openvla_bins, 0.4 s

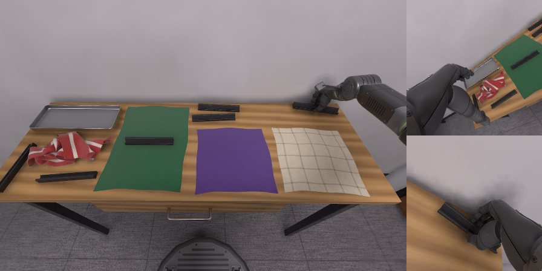R 477 -121 770, 1 58 82, 13 -81 57, 19, tips 16 29 124, 21 63 125, 4 62 125, -13 61 121, -28 60 109. L -427 -50 288, 0 61 79, 0 79 -61, 96, tips 15 12 123, 21 -106 124, 4 -106 125, -13 -107 122, -28 -104 102. Base. Head 0 50. Camera 1378, 0 -61 -79

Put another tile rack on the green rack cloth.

113 124 101 128 126 128 11 128 128 128 128 128 128 128 128 128 128 128 128 128 128 128 128 128 128 128 128 128 255 128 128 128 128 128 128 128 128 128 128 128 128 128 128 128 128 128 128 128 128
